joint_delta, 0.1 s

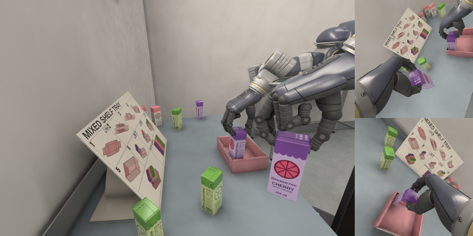R joints -1 81 -74 72 41 -86 63, 579 76 1030, 3 -2 -100, 100 7 3, 34, tips 15 19 125, 23 68 125, 6 68 126, -10 42 56, -22 41 51. L joints 49 82 -44 66 77 -94 -25, 584 335 1142, 0 0 -100, -82 58 0, 43, tips 15 -18 124, 24 -75 126, 6 -76 126, -10 -42 56, -22 -42 51. Torso joints 602. Base. Camera 774 585 1293, 1 -93 -37, -100 2 -7

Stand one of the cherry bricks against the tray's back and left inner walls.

R493482487490477518507485t499512498i500494499m501494498r500501499l501499501 L500501500501500499501485t500488498i499507499m500507498r500500500l501500500
